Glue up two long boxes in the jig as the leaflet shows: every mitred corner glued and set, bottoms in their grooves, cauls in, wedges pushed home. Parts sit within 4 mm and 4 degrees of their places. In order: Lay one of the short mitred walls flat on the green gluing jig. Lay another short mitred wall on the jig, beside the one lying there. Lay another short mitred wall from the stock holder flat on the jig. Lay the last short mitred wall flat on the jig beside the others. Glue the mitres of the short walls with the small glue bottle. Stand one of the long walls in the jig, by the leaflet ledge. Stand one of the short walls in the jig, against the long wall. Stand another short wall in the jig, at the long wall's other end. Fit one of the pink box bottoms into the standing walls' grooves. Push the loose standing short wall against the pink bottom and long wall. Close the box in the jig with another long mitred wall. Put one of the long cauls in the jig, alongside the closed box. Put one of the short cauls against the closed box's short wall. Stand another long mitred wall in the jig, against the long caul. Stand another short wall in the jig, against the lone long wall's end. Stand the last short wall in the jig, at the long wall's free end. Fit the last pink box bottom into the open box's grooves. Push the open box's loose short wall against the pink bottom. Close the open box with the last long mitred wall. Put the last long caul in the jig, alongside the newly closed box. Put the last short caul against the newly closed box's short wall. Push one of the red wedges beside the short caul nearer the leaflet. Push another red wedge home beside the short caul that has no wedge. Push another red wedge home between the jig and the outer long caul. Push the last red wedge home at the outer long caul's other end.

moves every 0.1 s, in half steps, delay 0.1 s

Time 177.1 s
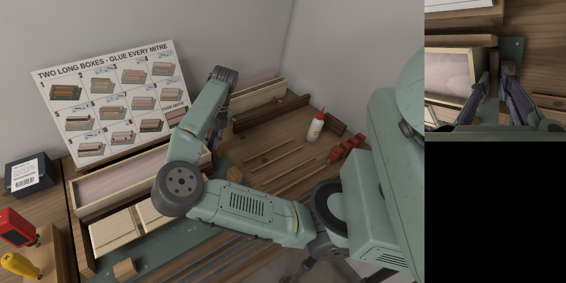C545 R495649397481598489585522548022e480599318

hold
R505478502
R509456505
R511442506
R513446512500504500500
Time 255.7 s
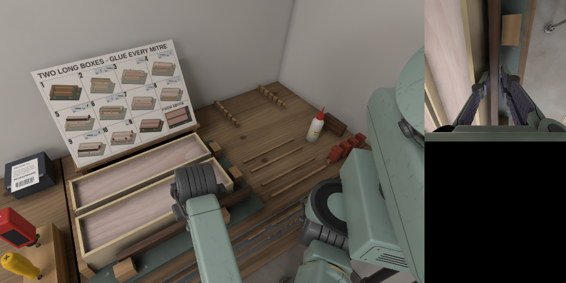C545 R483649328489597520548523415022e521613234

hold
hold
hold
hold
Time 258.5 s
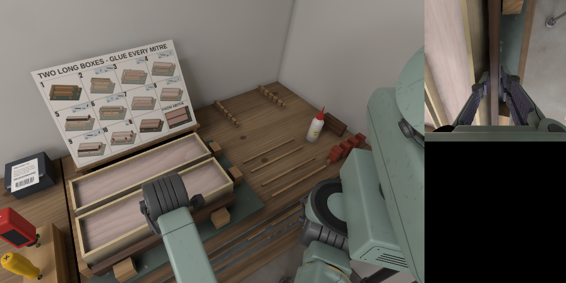C545 R471646320489597520548523415022e522614234

R510444494500502500512
R535448518498508501500e502462510
R563456546496518500500e491456516
R582464564494524500500
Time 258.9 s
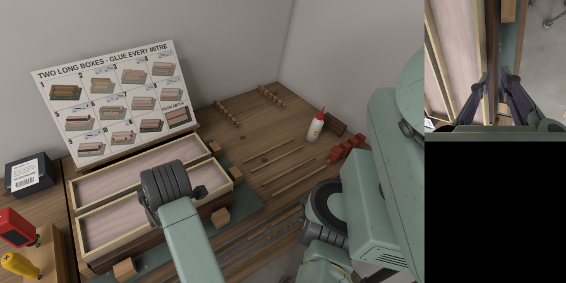C545 R478634323489598519543522413033e522607236

R586474569496526500500
R588482570496526500500
R587484569497526499500
R591484572497528499500e468456545
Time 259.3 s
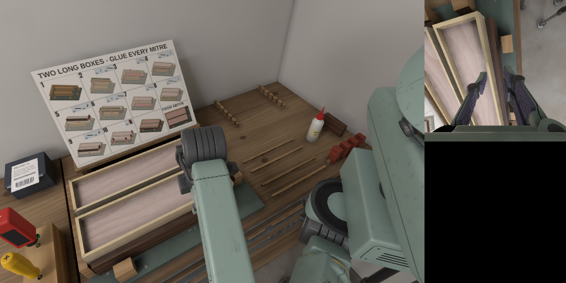C545 R493630335492598517529519406034e516599243

R587486569497528499500
R587488569497526499500
R588488570497526499500e438472576
R589488572497526499500e418486597
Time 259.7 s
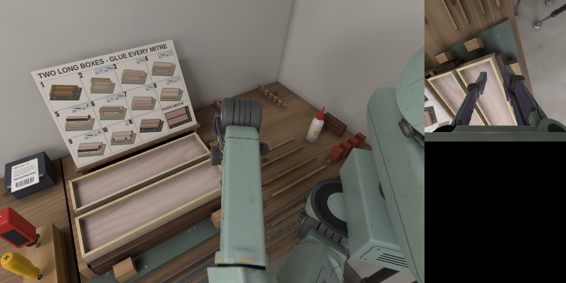C545 R511627349494599516511516402034e507590255

R589488572497528499500e417490610
R588490570499528498500e423492625
R588490570499526498500e426500644
R588490570499526498500e434504660
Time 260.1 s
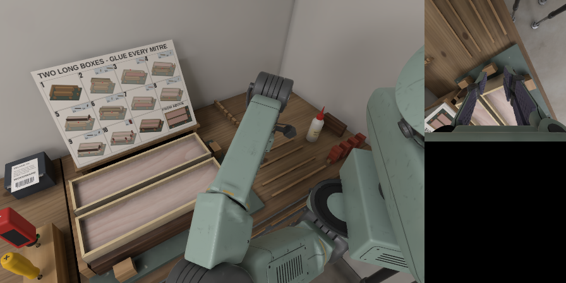C545 R530624364497599514491514401034e491588281

R588490570497526499500e455500662
R588490570499526498500e480492654
R588490570499528498500e495496655
R588490570499528498500e505504659
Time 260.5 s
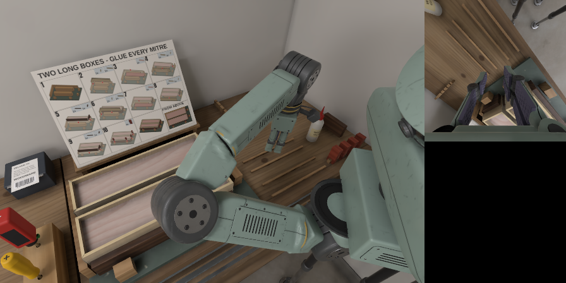C545 R548622378500599513473512404034e486586314

R587490569499526498500e520504649
R587490569499526498500e532506640
R590490570501526497500e545508635
R588492570501526497500e555500616
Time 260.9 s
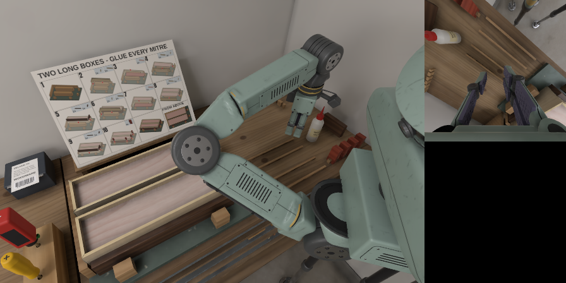C545 R566620393503599511455511411034e492587345

R588492570501528497500e561504611
R588490570502528499500e568514611
R589490572501528497500e574512600
R587492573501526497500e577502579
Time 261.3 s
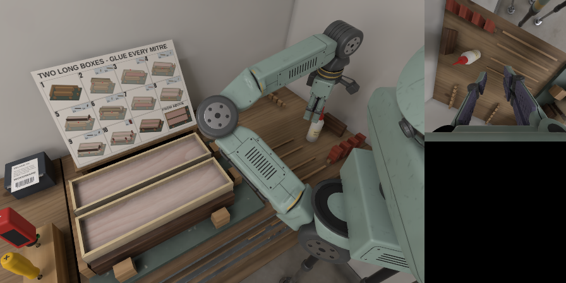C545 R587618409506599509437511423034e507589367

R586494571503526497500
R587504569503526497500
R588514570503526497500
R581530569504526499500
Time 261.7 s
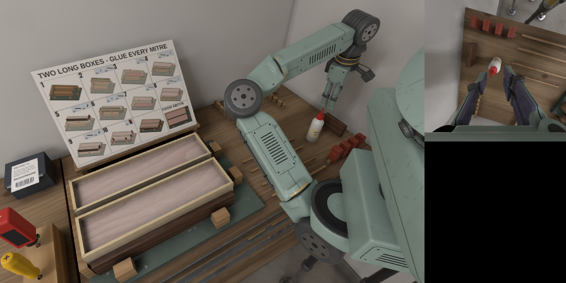C545 R603618421509599508426512434034e524589381

R574548563504524499500
R562570553503520497500
R547588544501514497500
R529598529501510497500
